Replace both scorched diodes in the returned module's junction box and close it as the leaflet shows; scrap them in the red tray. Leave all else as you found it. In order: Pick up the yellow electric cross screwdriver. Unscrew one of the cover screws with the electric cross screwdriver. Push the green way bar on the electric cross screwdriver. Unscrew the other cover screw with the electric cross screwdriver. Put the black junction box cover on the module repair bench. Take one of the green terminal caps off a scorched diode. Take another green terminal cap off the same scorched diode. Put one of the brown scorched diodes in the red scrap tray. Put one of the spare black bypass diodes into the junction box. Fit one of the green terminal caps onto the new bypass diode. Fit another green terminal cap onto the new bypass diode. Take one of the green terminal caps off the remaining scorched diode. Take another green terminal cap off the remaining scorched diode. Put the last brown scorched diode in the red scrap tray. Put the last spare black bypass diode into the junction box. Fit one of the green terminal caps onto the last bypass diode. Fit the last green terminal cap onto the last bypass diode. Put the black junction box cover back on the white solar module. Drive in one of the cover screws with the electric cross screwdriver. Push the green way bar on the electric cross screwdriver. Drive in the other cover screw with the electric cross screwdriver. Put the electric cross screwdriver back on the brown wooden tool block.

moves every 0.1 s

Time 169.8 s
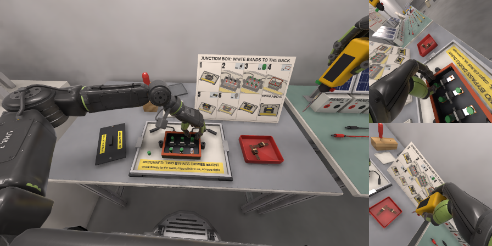C548 R599537336500600500472500596036t516521624i521572626m504572625r487567621l472567609e626535258 L506608332503600500400503505015t515468624i523439625m507438625r490460566l479460559e408554314 E504548

hold
hold
hold
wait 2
L499500499t500496500i500505500m500505500
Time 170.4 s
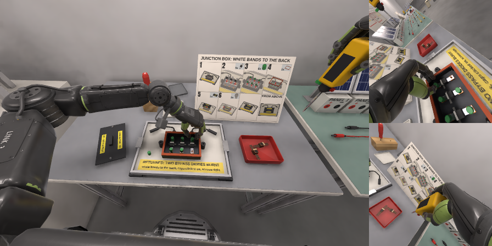C548 R599537336500600500472500596036t516521624i521572626m504572625r487567621l472567609e626535258 L506608332503600500400503505015t515468624i523439625m507438625r490460566l478461560e408554314 E504548

L499501499
L499502499i500506500m500505500
L499502499t500497501i500506500m500506500
L499502499t500497501i500506500m500505500
